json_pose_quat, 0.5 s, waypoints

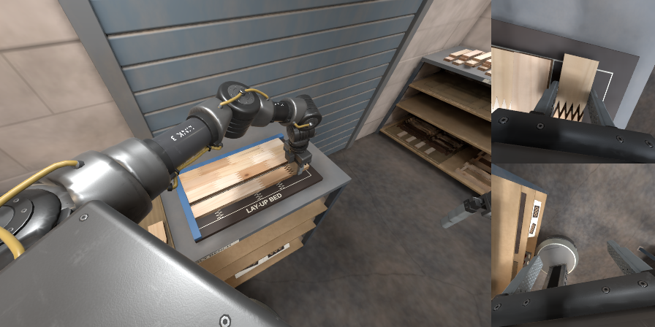R 506 -331 231, 0 0 -100, 0 -100 0, 110. L 672 108 37, 12 -7 -99, -55 -84 0, 47. Base. Head 29 49. Camera 119 37 647, 58 32 -75, 48 -88 0
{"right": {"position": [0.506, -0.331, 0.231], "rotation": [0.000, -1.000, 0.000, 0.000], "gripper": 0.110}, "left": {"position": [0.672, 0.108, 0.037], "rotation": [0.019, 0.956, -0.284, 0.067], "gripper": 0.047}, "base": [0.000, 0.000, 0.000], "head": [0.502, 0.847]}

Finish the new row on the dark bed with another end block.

{"right": {"position": [0.506, -0.330, 0.231]}, "left": {"position": [0.654, 0.119, 0.036], "rotation": [0.018, 0.957, -0.284, 0.059], "gripper": 0.033}, "base": [0.000, 0.000, -0.001]}
